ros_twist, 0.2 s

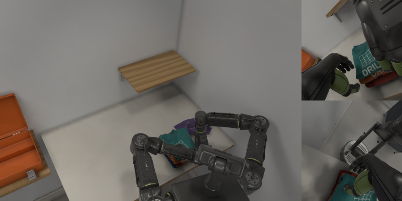R 415 -194 121, 38 2 -92, -92 -6 -38, 45, tips 14 17 125, 21 77 125, 4 77 125, -13 78 122, -28 80 109. L 378 -49 124, 19 6 -98, -93 -31 -20, 46, tips 15 -17 125, 21 -77 126, 4 -77 125, -13 -78 122, -28 -80 110. Base. Camera -407 441 1429, 67 -26 -70, -32 -95 5

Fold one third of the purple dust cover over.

right_twist: {linear: {x: 0.022, y: -0.004, z: 0.101}, angular: {x: -0.02, y: 0.14, z: -0.25}}
right_gripper: {position: 0.046}
right_thumb: {thumb_x: 0.000, thumb_y: 0.000, thumb_z: 0.000}
right_index: {index_x: 0.000, index_y: 0.000, index_z: 0.000}
right_middle: {middle_x: 0.000, middle_y: 0.000, middle_z: 0.000}
right_ring: {ring_x: 0.000, ring_y: 0.000, ring_z: 0.000}
right_little: {little_x: 0.000, little_y: 0.000, little_z: 0.000}
left_twist: {linear: {x: -0.008, y: 0.069, z: 0.102}, angular: {x: -0.10, y: 0.22, z: -0.04}}
left_gripper: {position: 0.046}
left_thumb: {thumb_x: 0.000, thumb_y: 0.000, thumb_z: 0.000}
left_index: {index_x: 0.000, index_y: 0.000, index_z: 0.000}
left_middle: {middle_x: 0.000, middle_y: 0.000, middle_z: 0.000}
left_ring: {ring_x: 0.000, ring_y: 0.000, ring_z: 0.000}
left_little: {little_x: 0.000, little_y: 0.000, little_z: 0.000}
cmd_vel: {linear: {x: 0.000, y: 0.000}, angular: {z: 0.00}}
